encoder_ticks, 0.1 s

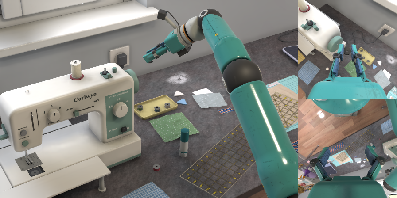R joints -58 24 60 -11 113 55, 302 38 1326, 0 0 -100, 0 100 0, 96. L joints 3 46 45 -69 68 -106, 686 467 1160, 32 71 -63, 91 -41 0, 21. Torso joints 576. Camera -602 599 1853, 83 -8 -55, -9 -100 2
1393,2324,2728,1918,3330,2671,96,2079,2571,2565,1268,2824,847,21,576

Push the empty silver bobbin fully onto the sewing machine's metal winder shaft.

1392,2324,2728,1918,3330,2672,96,2078,2505,2583,1292,2827,782,0,576
